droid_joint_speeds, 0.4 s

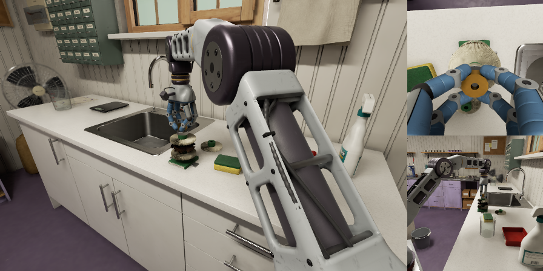R joints -6 40 53 0 87 -36, 989 75 148, 0 0 -100, 74 68 0, 10, tips 21 -12 144, 18 14 146, -18 8 144, -18 -10 145. Torso joints 311. Base. Head -14 24. Camera 331 167 407, 88 -23 -41, -25 -97 0

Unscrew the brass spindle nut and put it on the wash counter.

[0.00, 0.00, 0.01, 0.01, -0.01, -2.25, 1.00, 0.000, 0.000, 0.000, 0.000, 0.000, 0.000, 0.000, 0.000, 0.000, 0.000, 0.000, 0.000, 0.000, 0.000, 0.000, 0.000, 0.00, 0.00]
